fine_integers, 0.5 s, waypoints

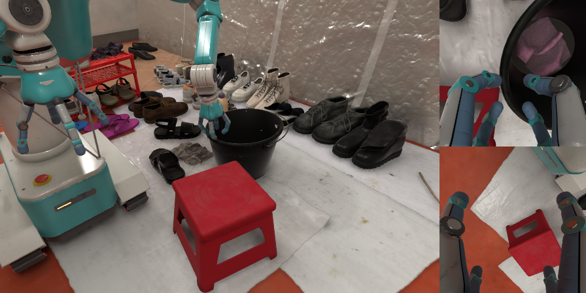R 418 15 475, 0 0 -100, 0 100 0, 126, tips 0 -73 123, 72 0 123, 0 72 123, -72 0 123. L 310 472 242, 1 17 -98, -67 73 13, 40, tips 0 27 123, 27 0 123, 0 -27 123, -27 0 123. Camera 942 -55 740, -63 54 -56, 66 75 -2
41765,1530,47508,-22,-31374,-51,12610,0,-7255,12322,7236,0,12328,0,7236,12328,-7237,0,12328,31014,47164,24164,-10926,28598,2478,4040,0,2690,12327,2701,0,12330,0,-2689,12335,-2692,0,12295

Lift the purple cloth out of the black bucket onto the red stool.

41766,1534,47506,-22,-31372,-54,12610,0,-7253,12323,7235,0,12329,0,7235,12329,-7235,0,12329,29724,50894,25171,-2004,30293,2185,4059,0,2781,12265,2633,0,12275,0,-2663,12346,-2674,0,12361
